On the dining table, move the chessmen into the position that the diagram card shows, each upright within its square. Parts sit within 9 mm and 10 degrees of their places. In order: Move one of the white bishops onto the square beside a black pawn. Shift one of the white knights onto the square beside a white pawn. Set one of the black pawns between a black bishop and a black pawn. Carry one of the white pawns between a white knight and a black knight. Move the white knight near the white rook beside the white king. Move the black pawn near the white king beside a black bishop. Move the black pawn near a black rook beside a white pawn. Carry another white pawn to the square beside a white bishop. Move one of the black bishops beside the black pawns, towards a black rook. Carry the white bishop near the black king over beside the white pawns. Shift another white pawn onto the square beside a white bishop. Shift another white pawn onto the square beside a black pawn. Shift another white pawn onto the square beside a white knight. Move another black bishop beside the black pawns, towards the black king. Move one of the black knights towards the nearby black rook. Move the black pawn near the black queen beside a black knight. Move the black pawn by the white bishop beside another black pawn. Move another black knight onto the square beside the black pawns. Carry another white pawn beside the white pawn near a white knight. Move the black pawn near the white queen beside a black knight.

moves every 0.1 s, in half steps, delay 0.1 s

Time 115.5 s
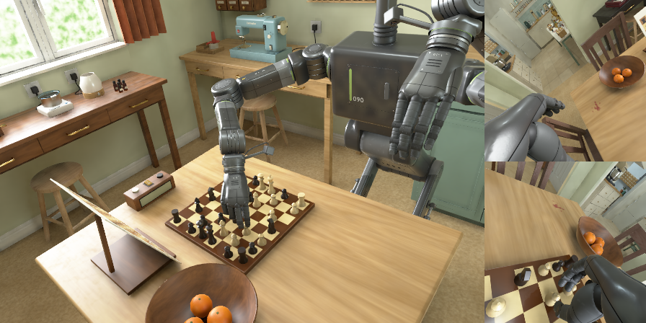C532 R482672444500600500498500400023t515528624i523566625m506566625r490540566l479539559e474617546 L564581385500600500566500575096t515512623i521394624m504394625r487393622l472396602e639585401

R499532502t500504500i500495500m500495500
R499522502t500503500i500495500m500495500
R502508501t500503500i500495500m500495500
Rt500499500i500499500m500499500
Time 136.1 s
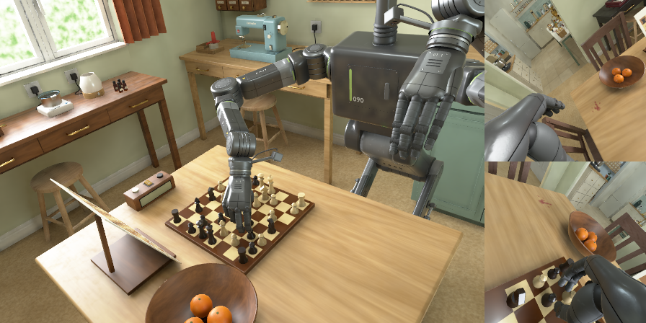C532 R483671439500600500480500402023t515528624i524566626m506565625r490540563l478540557e474614540 L564581385500600500566500575096t515512623i521394624m504394625r487393622l472396602e639586401

R457504483r500500502
R475504493l501500501
Rr500500501
hold
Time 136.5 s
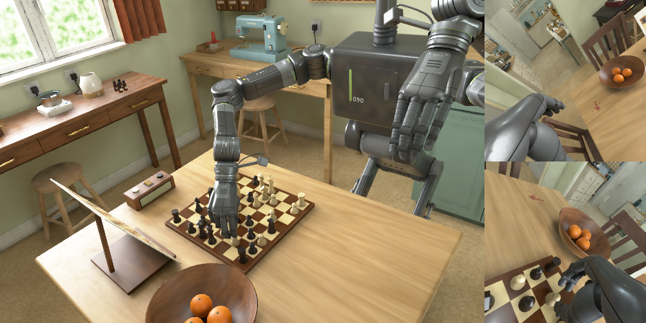C532 R474672435501600500480500402023t515528624i524566626m506565625r490541565l478540558e475614537 L564581385500600500566500575096t515512623i521394624m504394625r487393622l472396602e639586401

Rl500499501
hold
R502508501t500504501i500495500m500496501
R502526501t500509501
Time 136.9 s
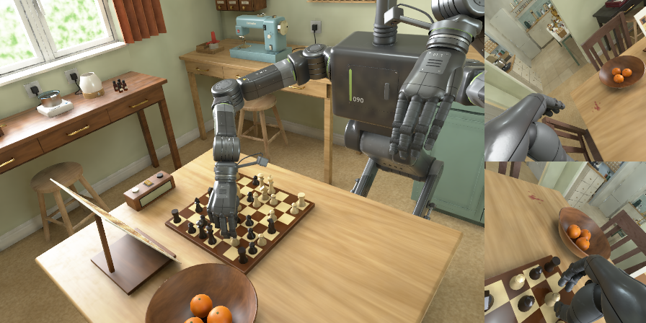C532 R474672435500600500480500402021t515529624i524565626m506565625r490540566l478539560e475615537 L564581385500600500566500575096t515512623i521394624m504394625r487393622l472396602e639585401

R501534502t500504500i500494500m500495500
R499524502t500506500i500494500m500494500
R499510502t501503499i500499499m500498499
Rt501508498i499498499m500498499r500500499l501501498
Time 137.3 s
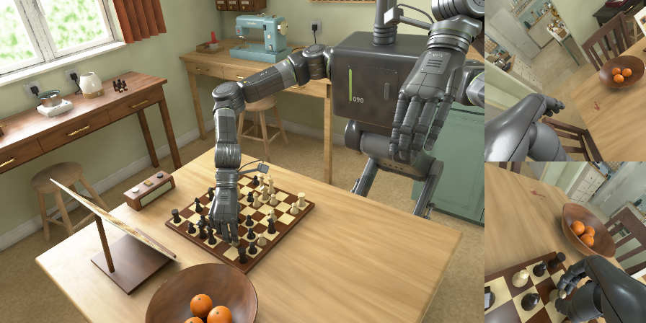C532 R474677435500600500480500402011t515533625i524559626m506559626r490540566l478539560e476617536 L564581385500600500566500575096t515512623i521394624m504394625r487393622l472396602e639586401

R501494502t502513496i499497498m500497498r500500497
R501486502t501512496i499495498m500496498l501501497
R505466512500498500500i499494498m500495498r500500497
R509444532500496500500r500500497l501500498e487468530
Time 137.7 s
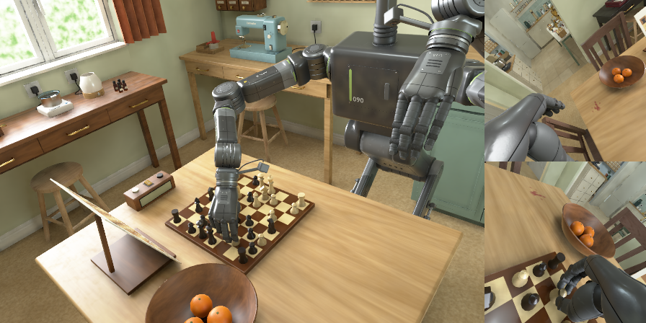C532 R474676435500600500480500402009t515536624i524561625m506560625r490540563l479540557e476617537 L564581385500600500566500575096t515512623i521394624m504394625r487393622l472396602e639586401

R512442537499496502500l500500498
R508468523r500500497l500500498
R504490507
Rr500501497l500501498
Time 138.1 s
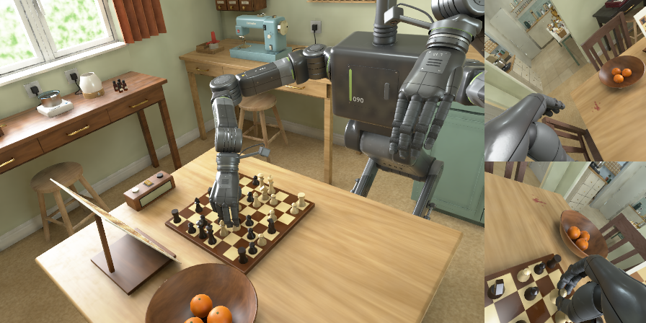C532 R476668440499600500482500402009t515536624i524561625m507560625r490540560l479540554e474612542 L564581385500600500566500575096t515512623i521394624m504394625r487393622l472396602e639586401

R500498500
R501496504501498498500
R506486523501496498500r500501498l500501498
R512476543500494500500
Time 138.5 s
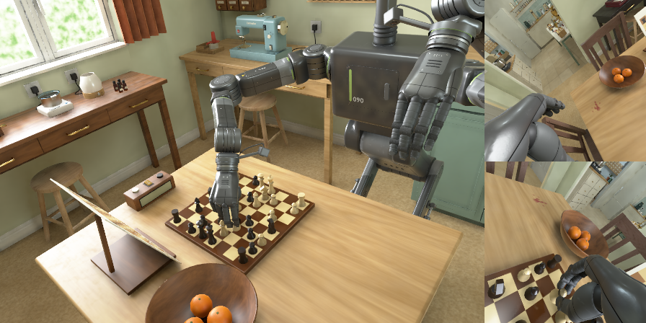C532 R476667441500600500484500401009t515536624i524561625m507560625r490541557l478541552e473612544 L564581385500600500566500575096t515512623i521394624m504394625r487393622l472396602e639586401

R520472566500490500500
R526474583500488500500r500501499
R528486590500486500500
R526504589500486500500
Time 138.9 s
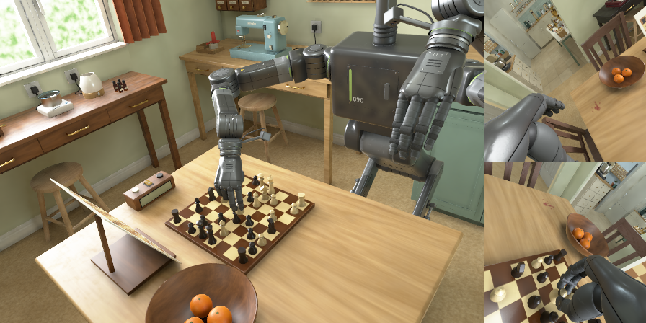C532 R481662456500600500491500400009t515536624i524561625m507560625r490542556l478542551e472610559 L564581385500600500566500575096t515512623i521394624m504394625r487393622l472396602e639586401

R521536571501488498500
R516560551501492498500e507512540
R510566528
R505552512
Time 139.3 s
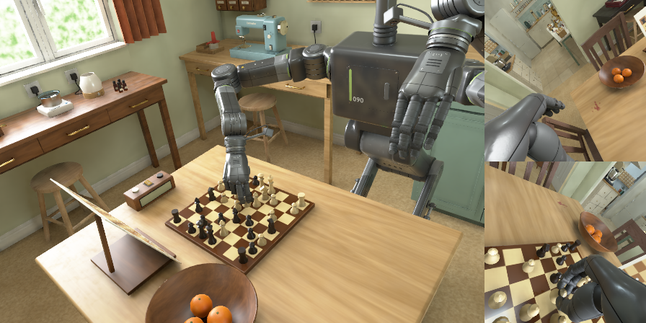C532 R484672468500600500498500400009t515536624i524561625m507560625r490543556l478542551e473612569 L564581385500600500566500575096t515512623i521394624m504394625r487393622l472396602e638586401

R501532502
R501518502
R502506501
hold
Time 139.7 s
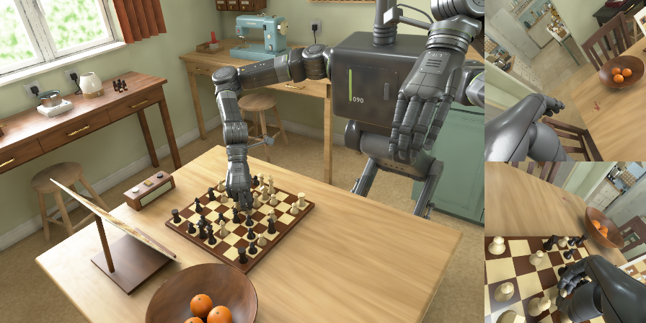C532 R484677468500600500497500400009t515536624i524560625m507560625r490543556l478542551e474614568 L564581385500600500566500575096t515512623i521394624m504394625r487393622l472396602e638586401

hold
hold
hold
R501498502t500508498i499495499m500496499
Rt500503499i500498499m500499499
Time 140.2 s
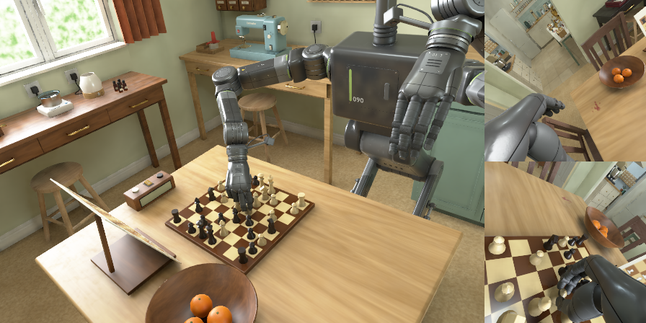C532 R484677468500600500497500400009t515536624i524560625m507560625r490543556l478542551e474614568 L564581385500600500566500575096t515512623i521394624m504394625r487393622l472396602e638586401

Rt500499500i500501500m500501500
R502496501t500499500i500502500
Rt500499500i500502500m500502500
R500494500t500498500i500503500m500503500
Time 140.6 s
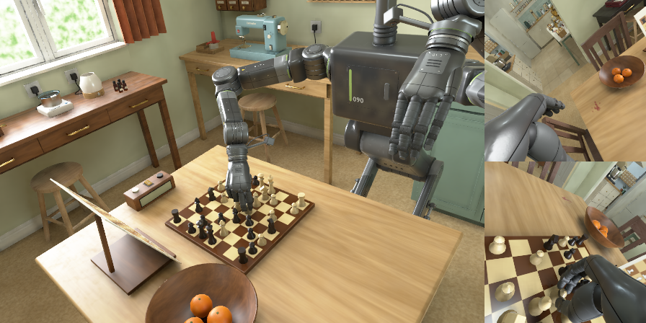C532 R484677468500600500497500400013t515534624i524562625m507561625r490543556l478542551e474614568 L564581385500600500566500575096t515512623i521394624m504394625r487393622l472396602e638586401

R500490500t500494500i500505500m500505500r500499501l500499501
R500480500i500504500r500497503l500500503
R500462500i500501500m500502500r500498506l500499504
R495448494l501497504
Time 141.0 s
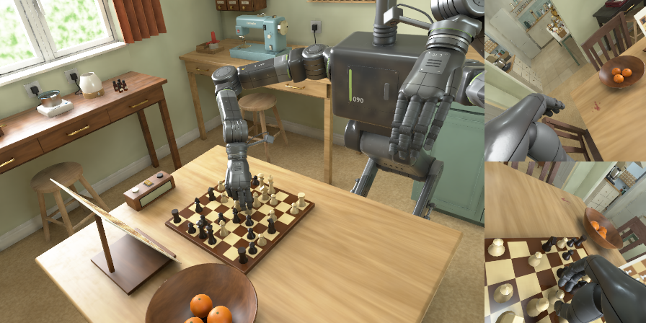C532 R484675468500600500497500400022t514529624i524567625m507566625r490540558l478541553e474613569 L564581385500600500566500575096t515512623i521394624m504394625r487393622l472396602e638586401

R481446480r500500503l501498504
R467458463r500500502l501499504
R461482457r500500502
R464502460r500500502
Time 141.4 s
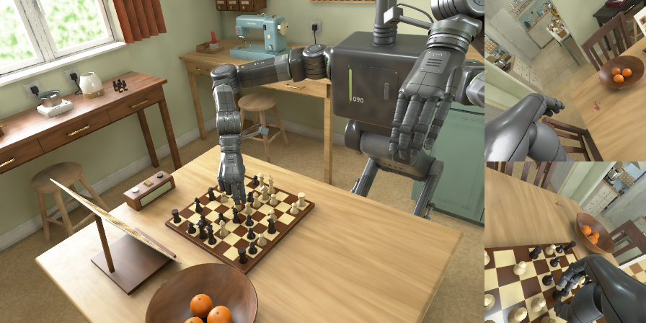C532 R478666461501600500497500400023t514528624i524566625m507566625r490540563l479539559e473610563 L564581385500600500566500575096t515512623i521394624m504394625r487393622l472396602e638586401

R478510477r500500502l500500501
Rr500500502
R500498500499500502500
Re499492498
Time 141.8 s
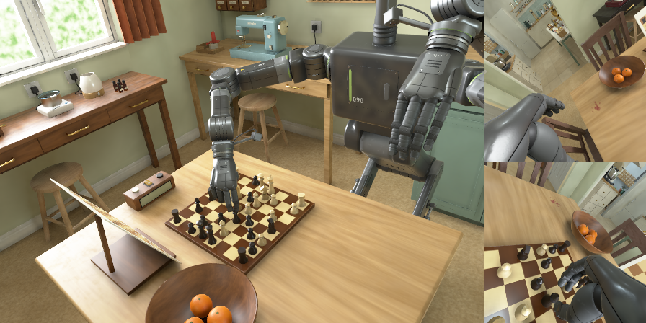C532 R475667458500600500498500400023t514528624i524566625m507566625r490540566l478539559e472611560 L564581385500600500566500575096t515512623i521394624m504394625r487393622l472396602e639586401

hold
hold
R501498502
hold
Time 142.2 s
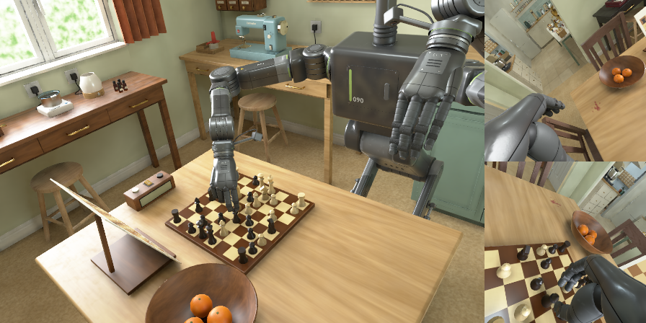C532 R475667458500600500498500400023t514528624i524566625m507566625r490540566l478539559e472610560 L564581385500600500566500575096t515512623i521394624m504394625r487393622l472396602e639586401

hold
R501498502
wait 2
R501520502t501503500i500498500m500497500
R501540502t501505500i500496500m500495500
R503540503i500496500m500495500
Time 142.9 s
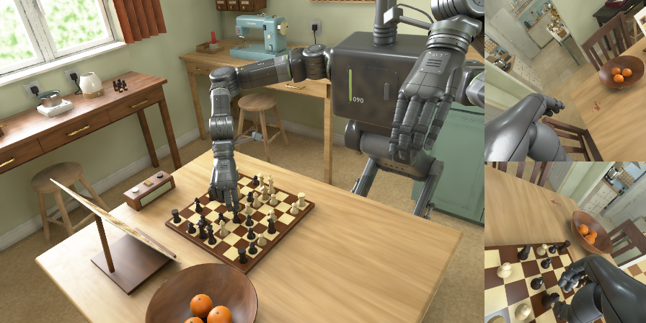C532 R475670459500600500498500400020t515530624i524565625m507565625r490540566l478539559e473612560 L564581385500600500566500575096t515512623i521394624m504394625r487393622l472396602e639586401

R502518501t500505500i500495500m500495500
R502504501t500504500i500495500m500495500
R502498501t500499500i499495500m500499500
R502490501t500504499i499499500m500499499
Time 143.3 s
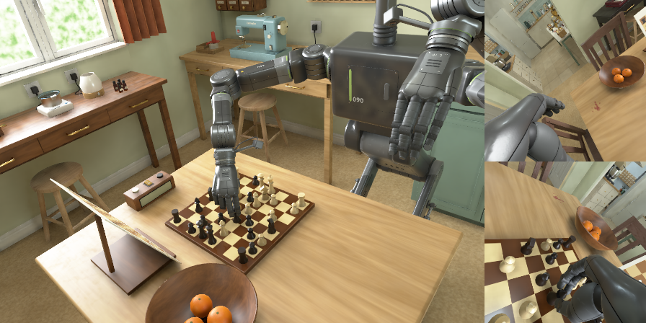C532 R475674459500600500498500400012t515533625i524560626m507560626r490540566l478539559e473613560 L564581385500600500566500575096t515512623i521394624m504394625r487393622l472396602e639586401

R502482501t501509497i499498499m499497498r500501498l500501498
R500470500t501510497i499499499r500500497l501500497
R499466502i499496499m500496499l501501497
R501474502i499496498r500500497l501501498
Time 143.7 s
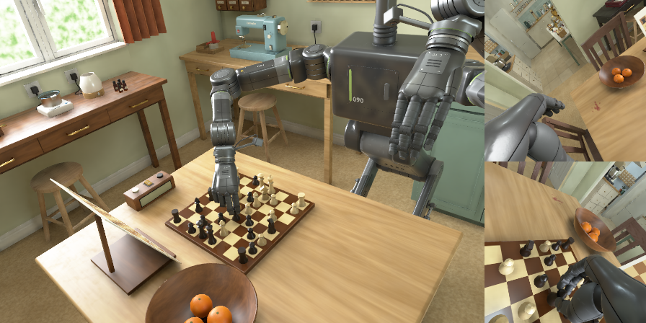C532 R475670458500600500498500400010t516535624i524560626m506560625r490540563l479539557e473612560 L564581385500600500566500575096t515512623i521394624m504394625r487393622l472396602e639586401

Rt500507498i499495498m500495498r500500497l500500498
R502496501l500500498
Rr500500497l500500498
hold
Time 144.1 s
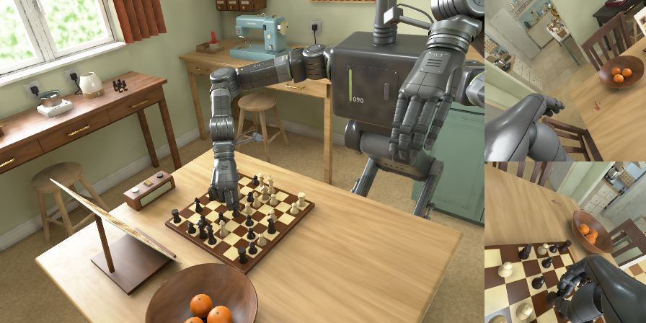C532 R475668459500600500498500400010t516535624i523560625m506559625r490540561l479540555e472611560 L564581385500600500566500575096t515512623i521394624m504394625r487393622l472396602e639586401

Rt499508498i500496499r500501497l500501498
hold
R502498501
Rr499501499l500501498
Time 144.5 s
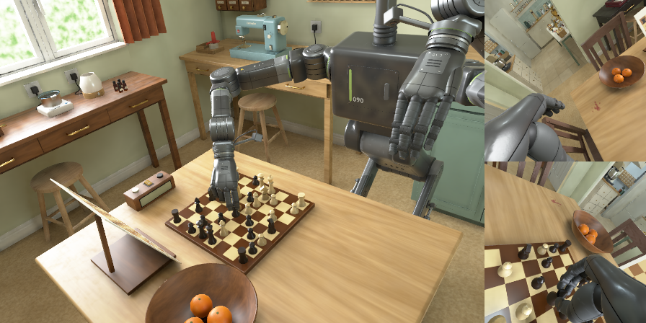C532 R475668458500600500498500400009t515535624i524559625m506559625r491541558l479541553e472611560 L564581385500600500566500575096t515512623i521394624m504394625r487393622l472396602e639586401

hold
Rr499501499
Rt500509497r500502499
Ri499496499m500495498
R503498488
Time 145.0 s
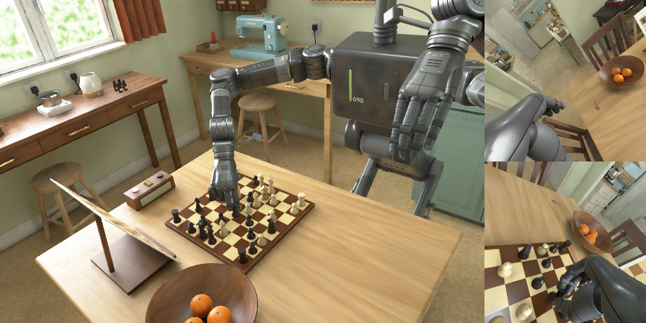C532 R475668458500600500498500400009t515535624i524559625m506559625r490543556l478542551e472611560 L564581385500600500566500575096t515512623i521394624m504394625r487393622l472396602e639586401

R506500466
R511502443t499509497
R512504424t499510497
R514504417i499495498m500494498e509504415
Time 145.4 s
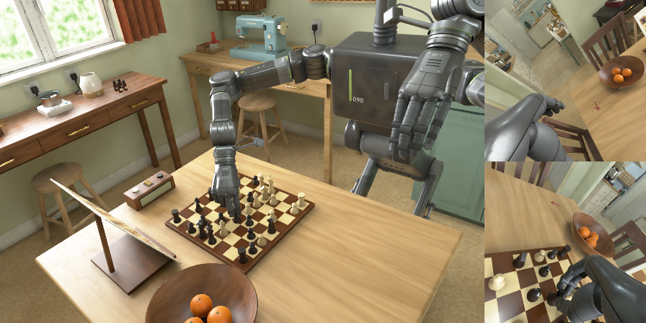C532 R477669448500600500498500400009t515535624i524559625m506559625r490543556l478542551e473613550 L564581385500600500566500575096t515512623i521394624m504394625r487393622l472396602e638586401

R515504415e512502412
R513508429
R507520454
R502520478
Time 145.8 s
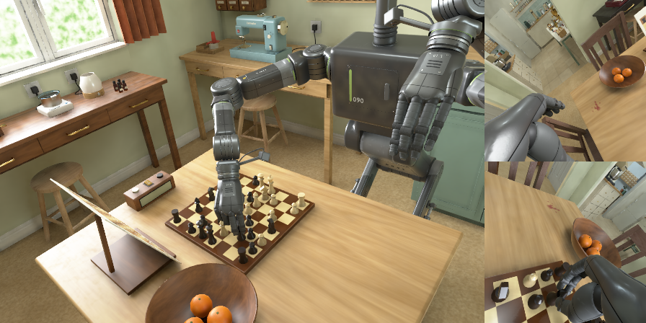C532 R479672433500600501498501400009t515535624i524559625m506559625r490543556l478542551e475614535 L564581385500600500566500575096t515512623i521394624m504394625r487393622l472396602e639586401

R502516494
R502508501
hold
hold
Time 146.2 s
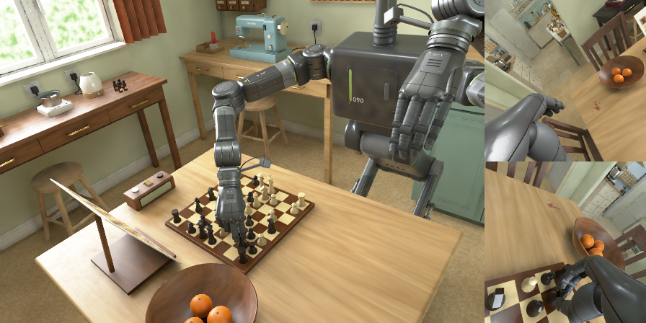C532 R479674432500600500498500400009t515535624i524558625m506559625r490543556l478542551e476615534 L564581385500600500566500575096t515512623i521394624m504394625r487393622l472396602e639586401

hold
hold
Rt500508498i499497499m500495498
Rt500503499i500499499m500498499
Rt500499500i500501500m500501500
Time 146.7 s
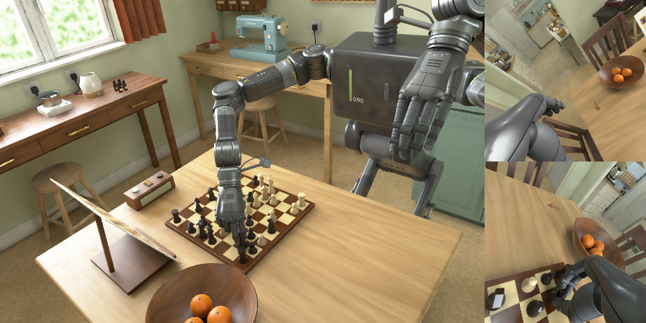C532 R479674432500600500498500400009t515534624i524559625m506559625r490543556l478542551e476615534 L564581385500600500566500575096t515512623i521394624m504394625r487393622l472396602e639586401

Rt500499500i500501500m500502500
Rt500499500i500502500m500502500
R502494501t500498500i500503500m500503500
R502486501t500495500i500505500m500506500r500499501l500499501
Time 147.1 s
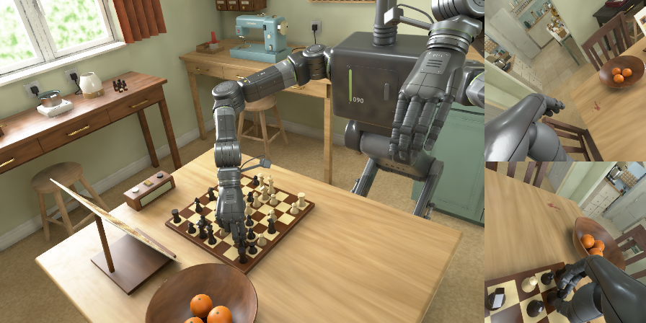C532 R479674432500600500498500400013t515532624i524561625m506561625r490543556l478542551e476615534 L564581385500600500566500575096t515512623i521394624m504394625r487393622l472396602e639586401

R499476502500498500500m500505500r500499502
R494464507500496500500m500503500r500498506l500499504
R487456515500490500500r500499504l501499503
R475462528500482500500r500497504l501499506
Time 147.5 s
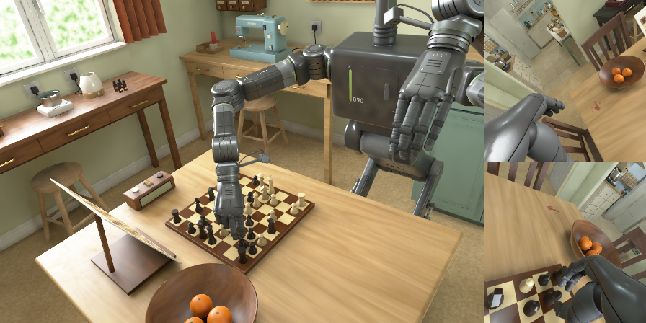C532 R478668433500600500501500400023t515528624i524565625m506566625r490541561l478540554e475613535 L564581385500600500566500575096t515512623i521394624m504394625r487393622l472396602e639586401

R463480539500472500500r500498504
R457498548500468500500l500499504
R455504545500466500500l500500502
R461506539500470500500r500501501l500500501
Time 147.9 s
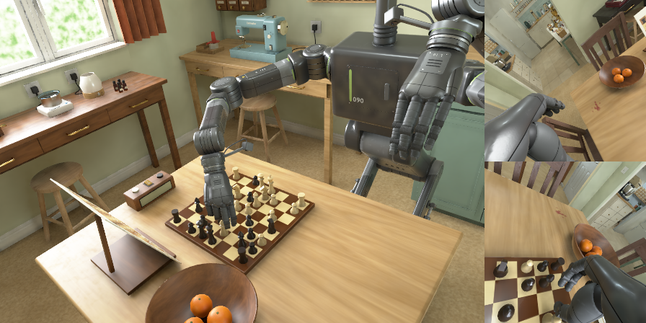C532 R470666441500600500521500402023t515528624i524565625m506566625r490539564l478539559e474614541 L564581385500600500566500575096t515512623i521394624m504394625r487393622l472396602e639586401

R470506531500476500500r500501501
R484502518i500501501r500501501
R496498507500496500500
R501498502r500500501
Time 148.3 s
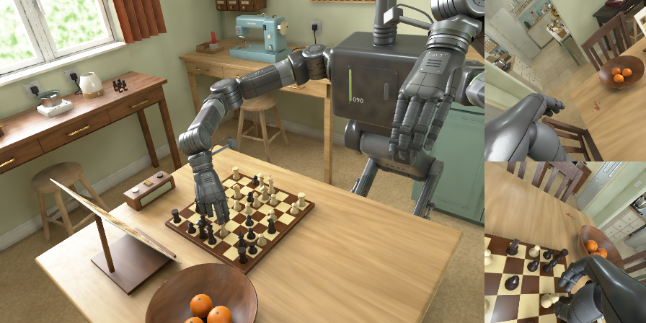C532 R466667445500600500532500405023t515528624i524566626m506566625r490540566l478539559e474615542 L564581385500600500566500575096t515512623i521394624m504394625r487393622l472396602e639586401

hold
hold
R501518502t500505500i500493500m500495500e501502496
R501534502
R501532502t500505500i499493500m500495500
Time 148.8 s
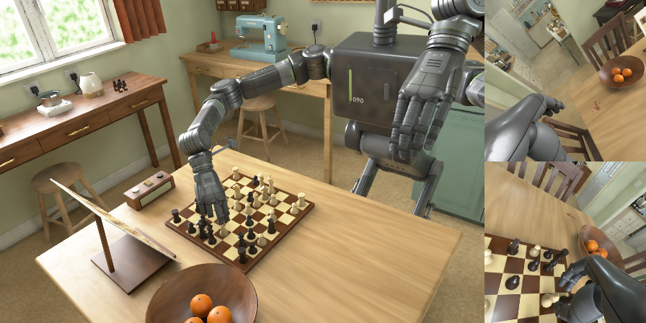C532 R466670446500600500532500405018t515530624i524563626m506564626r490540566l478539559e474616542 L564581385500600500566500575096t515512623i521394624m504394625r487393622l472396602e639585401

R502516501t500504500i499495499m500495500
Rt500502500m500495500
Rt500504499m500499499r500500499
R501490502t501509497i499496499m500498498r500500497l501500498
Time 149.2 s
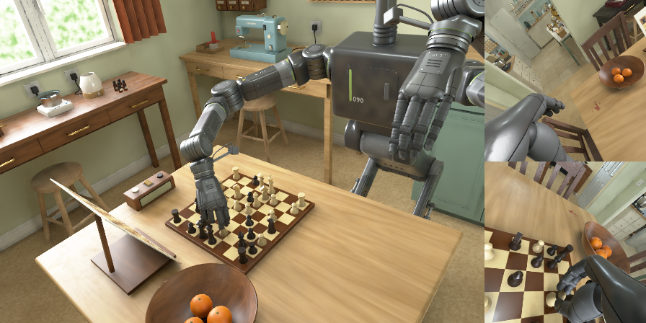C532 R466673445500600500532500405012t515532625i524558626m506560626r490540566l478539559e475617542 L564581385500600500566500575096t515512623i521394624m504394625r487393622l472396602e639586401

R503478503t501511497m500497498
R514452508t501509497i499495498m500496498r500500497l501500497
R525434514500502500500t501509497i499494498m500494498r500500497
R519446512t501510497r500500497l500500498
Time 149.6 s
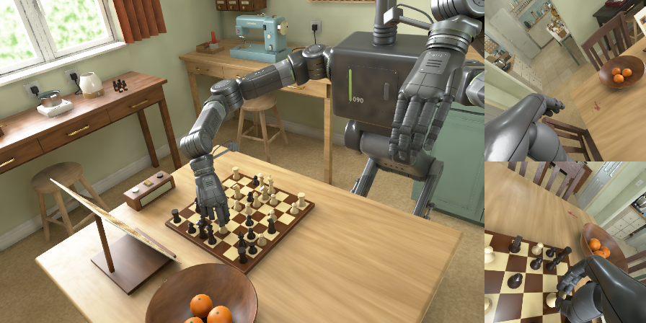C532 R467669446500600500532500405010t515534624i523558626m507560625r490540563l479539557e474615543 L564581385500600500566500575096t515512623i521394624m504394625r487393622l472396602e639586401

Rr500500497l500500498
Rr500500497l500500498
Rt501511497l500501498
R502498501r500501498l500501498
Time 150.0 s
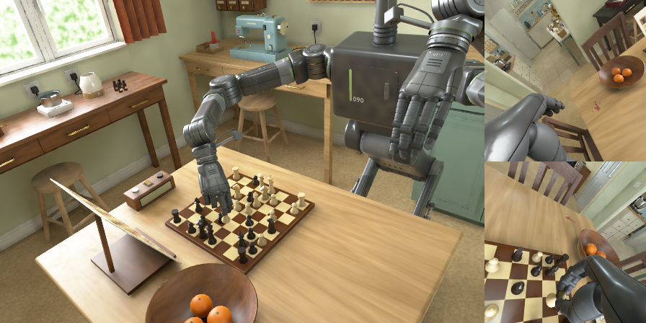C532 R469663447500600500531500405010t515534624i524557625m507560625r490540559l479540554e473613545 L564581385500600500566500575096t515512623i521394624m504394625r487393622l472396602e639586401

R516496509500502500500i499494498l500501498
R538496520500504500500
R561498533500506500500m499494497r499501499l500501499e496490543
R581500543500508500500e496488549
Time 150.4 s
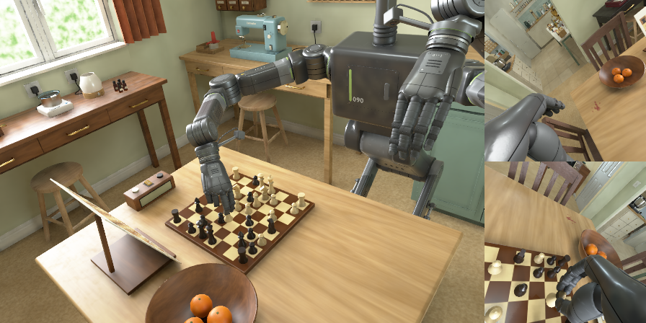C532 R472662449500600500530500404010t515534624i524557625m507560625r491541558l479541552e473612548 L564581385500600500566500575096t515512623i521394624m504394625r487393622l472396602e639586401

R589500545500510500500e498490549
R593500546500510500500r500501499e500494544
R593500546500510500500
R592500548501510498500
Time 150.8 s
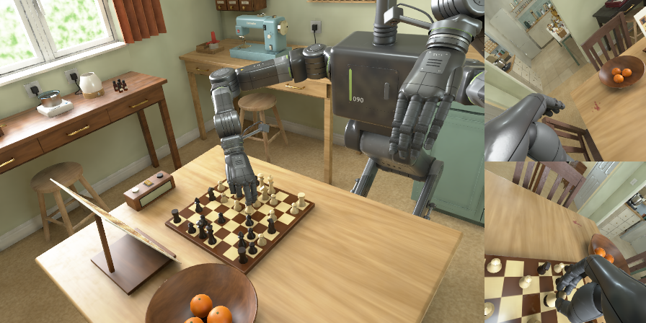C532 R491663459499600500523500403009t515534624i524557625m506559625r490542557l478542551e472610560 L564581385500600500566500575096t515512623i521394624m504394625r487393622l472396602e639585401

R588508547501508498500
R585522544501508498500
R567534534500508500500
R540542520
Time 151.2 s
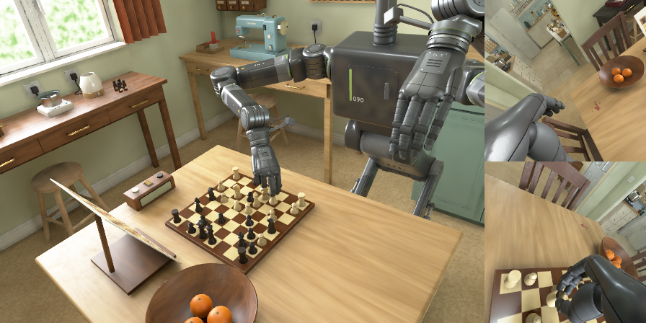C532 R509666468500600500517500401009t515534624i524557625m506559625r490542556l478542551e473613564 L564581385500600500566500575096t515512623i521394624m504394625r487393622l472396602e639586401

R516538509
R505526504501500498500
R501512502
hold
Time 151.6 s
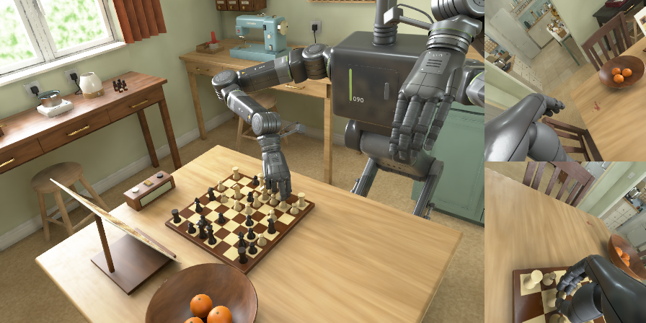C532 R512673470500600500515500401009t515534624i524557625m506559625r490542556l478542551e474616564 L564581385500600500566500575096t515512623i521394624m504394625r487393622l472396602e639586401

hold
hold
hold
Rt501506498i500497499m500498499
Rt501500500i500500501m500499500
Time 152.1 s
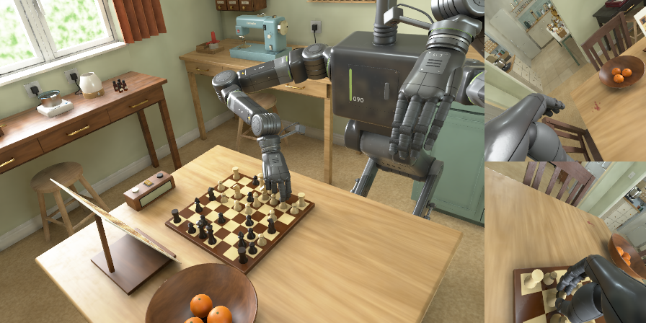C532 R512673470500600500515500401010t515534624i524557625m506560625r490542556l478542551e474616564 L564581385500600500566500575096t515512623i521394624m504394625r487393622l472396602e639585401

R502498501t500499500i500501500m500501500
Rt500499500i499502500m500502500
R502496501t500498500i500503499m500503500
Rt500497500i500503500m500503500
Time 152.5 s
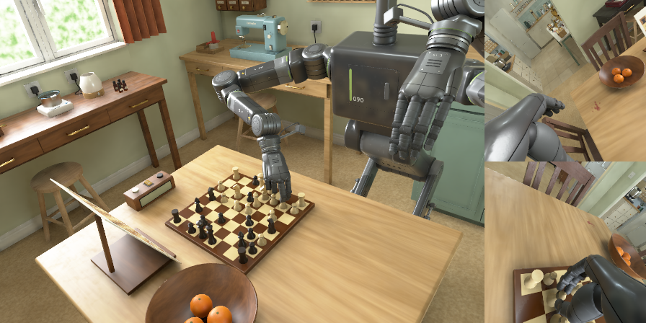C532 R512673470500600500515500401013t515532624i524559626m506561625r490542556l478542551e474616564 L564581385500600500566500575096t515512623i521394624m504394625r487393622l472396602e639586401

R500488500t500496500i500507500m500504500r500499503l500499501
R500480500l501497503
R497466497499496502500i500504500r500497504l501498505
R491460489500490500500r500499506l500499503e494474492
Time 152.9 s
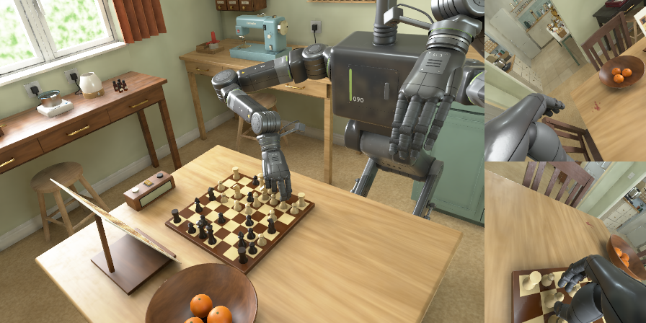C532 R512670470500600500515500401023t515528624i524565626m506565625r490541559l479539553e474615564 L564581385500600500566500575096t515512623i521394624m504394625r487393622l472396602e639585401

R480474475500480500500l500500502e494478479
R473500465500470500500l500500502e496490470
R470518460500466500500r500500502
R468520459500468500500r500500502l501500502
